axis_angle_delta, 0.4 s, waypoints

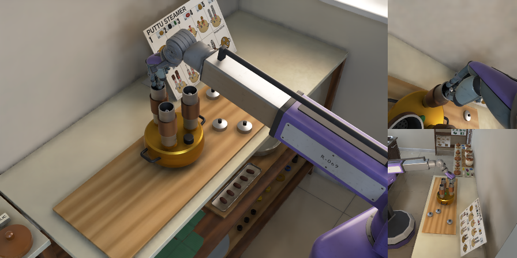R 799 281 273, 1 0 -100, 99 17 1, 6, tips 15 37 123, 24 57 122, 6 59 123, -8 29 68, -17 30 61. Base. Camera -201 689 1148, 62 -33 -71, -48 -88 -1

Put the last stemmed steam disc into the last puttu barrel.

position: 0.0 -0.1 0.5; gripper: 1.5; thumb: 0.0 -0.4 -0.1; index: 0.0 0.6 0.1; middle: 0.0 0.4 0.0; ring: -0.1 0.0 0.4; little: 0.0 0.1 0.4
base: 0.0 0.0 0.0
